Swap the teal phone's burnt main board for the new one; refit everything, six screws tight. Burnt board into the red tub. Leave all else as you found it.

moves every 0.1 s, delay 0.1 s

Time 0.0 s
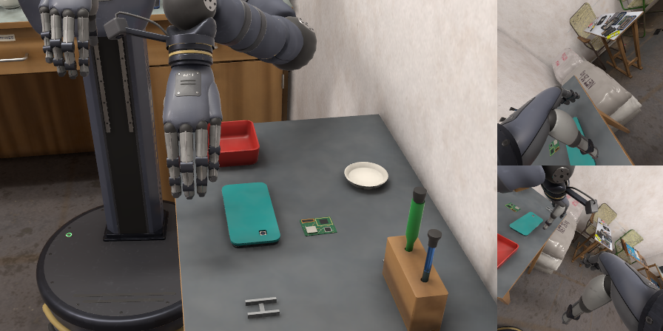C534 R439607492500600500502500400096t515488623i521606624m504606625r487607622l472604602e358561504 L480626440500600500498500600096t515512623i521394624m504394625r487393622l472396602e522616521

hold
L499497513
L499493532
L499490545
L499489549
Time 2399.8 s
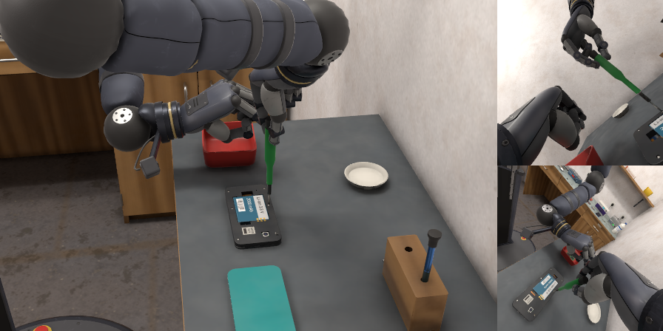C534 R511618447504600505470496595001t515537624i515562625m507545563r490543556l478542551e466546372 L511632476585549519449586506000t521456581i517452624m506456574r490460566l477462560e440596540

R498504499500534500500
R499504499500534500500
R498504499500532500500
R497504500500531500500e487506490
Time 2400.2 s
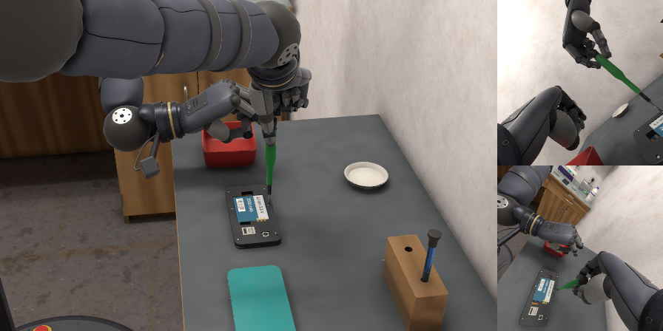C534 R511618446507600502518497598001t515537624i515562625m507545563r490543556l478542551e461543364 L510632476585549519449586506000t521456581i517452624m506456574r490460566l477462560e440595539

R498504500500531500500e481523493
R499504500500528500500e482526497
R500504499500522500500
R500504499500514500500
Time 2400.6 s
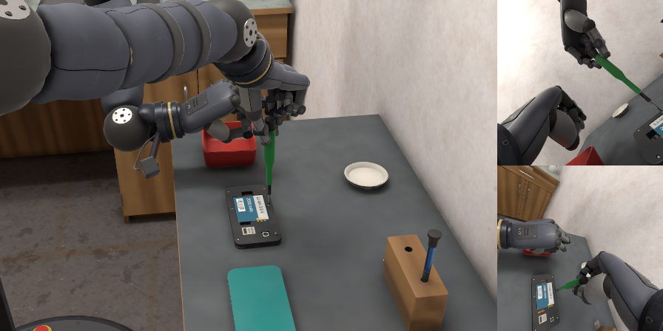C534 R510618447507600500556496583001t515537624i515562625m507545563r490543556l478542551e454549361 L510632476585549519449586506000t521456581i517452624m506456574r490460566l477462560e440596540

hold
R500504499500502500500
hold
hold
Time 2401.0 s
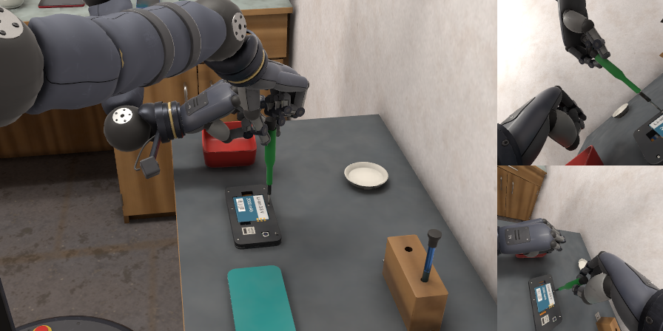C534 R510618447508600499563496577001t515537624i515562625m507545563r490543556l478542551e452552361 L511632476585549519449586506000t521456581i517452624m506456574r490460566l477462560e440595539

R499504499500504501500
R499504500500511501500
R499504500499520501500
R499504500499528501500
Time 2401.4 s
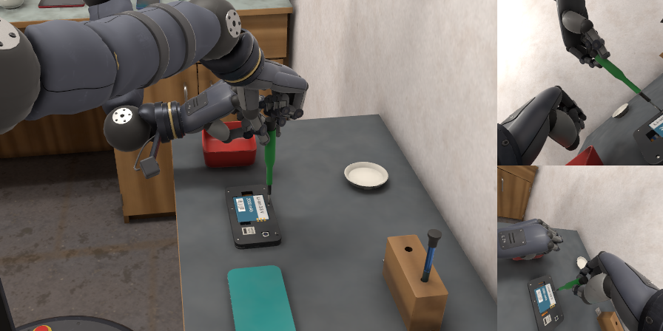C534 R510618447507600498574496567001t515537624i515562625m507545563r490543556l478542551e451555362 L511632476585549519449586506000t521456581i517452624m506456574r490460566l477462560e440595539

R499504500500533500500
R499504501500535500500e497526519
R499504501499535500500
R500504501499535500500
